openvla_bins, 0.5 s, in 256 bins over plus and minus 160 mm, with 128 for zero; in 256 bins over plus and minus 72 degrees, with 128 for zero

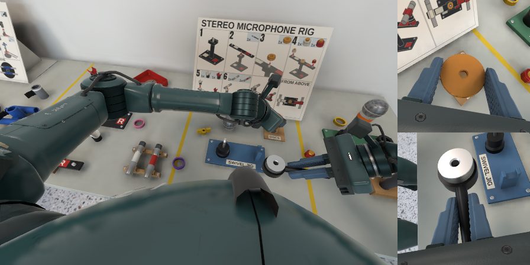R 226 89 410, -74 28 61, 19 -78 59, 14. L 240 -48 550, 67 6 74, 51 69 -51, 52. Base. Head 13 53. Camera 494, 0 -60 -80

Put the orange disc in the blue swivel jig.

128 128 128 128 128 128 0 54 145 89 127 129 129 97 128 128 128 128 128
